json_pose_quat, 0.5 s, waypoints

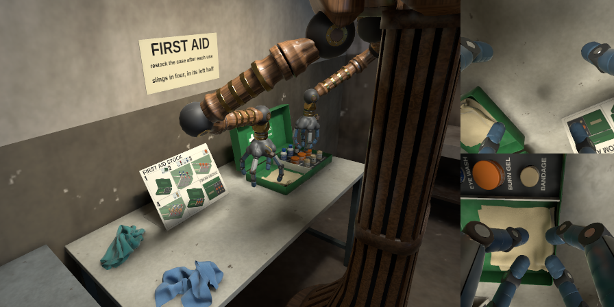R 423 -432 995, 6 5 -100, -63 77 0, 38, tips 0 -29 179, 29 0 179, 0 28 179, -28 0 179. L 431 30 1018, 1 -1 -100, -16 99 -1, 149, tips 0 84 179, 84 0 179, 0 -84 179, -85 0 179. Base. Camera -231 1122 1678, 56 -73 -40, -81 -59 -5
{"right": {"position": [0.423, -0.432, 0.995], "rotation": [0.036, -0.336, 0.941, 0.012], "gripper": 0.038, "thumb": [0.000, -0.029, 0.179], "index": [0.029, 0.000, 0.179], "middle": [0.000, 0.028, 0.179], "ring": [-0.028, 0.000, 0.179]}, "left": {"position": [0.431, 0.030, 1.018], "rotation": [0.006, -0.078, 0.997, -0.006], "gripper": 0.149, "thumb": [0.000, 0.084, 0.179], "index": [0.084, 0.000, 0.179], "middle": [0.000, -0.084, 0.179], "ring": [-0.085, 0.000, 0.179]}, "base": [0.000, 0.000, 0.000]}

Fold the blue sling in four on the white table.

{"right": {"position": [0.424, -0.432, 0.995], "index": [0.028, 0.000, 0.179]}, "left": {"position": [0.419, 0.116, 1.016], "rotation": [-0.001, -0.239, 0.971, 0.001], "thumb": [0.000, 0.085, 0.179], "index": [0.085, 0.000, 0.179]}}
